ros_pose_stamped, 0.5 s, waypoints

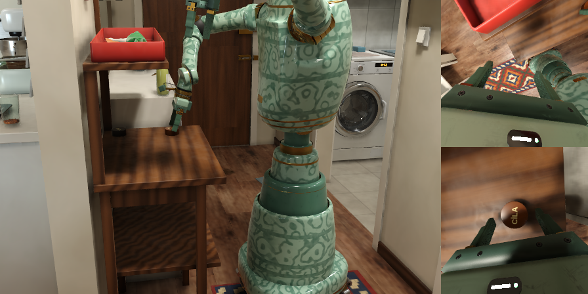R 453 -202 815, 30 1 -95, 1 -100 -1, 85. L 412 241 1211, 18 0 -98, -63 -77 -12, 88. Base. Camera 609 1613 1324, -18 -93 -31, -98 19 0
right_pose: {position: {x: 0.4529, y: -0.2022, z: 0.8154}, orientation: {x: -0.988, y: -0.006, z: -0.154, w: 0.005}}
right_gripper: {position: 0.0847}
left_pose: {position: {x: 0.4122, y: 0.2411, z: 1.2110}, orientation: {x: -0.935, y: 0.341, z: -0.087, w: 0.031}}
left_gripper: {position: 0.0876}
base: {forward: 0.0000, left: 0.0000, turn_left: 0.000}

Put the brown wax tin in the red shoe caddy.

right_pose: {position: {x: 0.4578, y: -0.2013, z: 0.7988}, orientation: {x: -0.988, y: -0.006, z: -0.155, w: 0.005}}
left_pose: {position: {x: 0.4125, y: 0.2410, z: 1.2111}, orientation: {x: -0.935, y: 0.341, z: -0.087, w: 0.031}}
base: {forward: -0.0001, left: 0.0000, turn_left: 0.000}
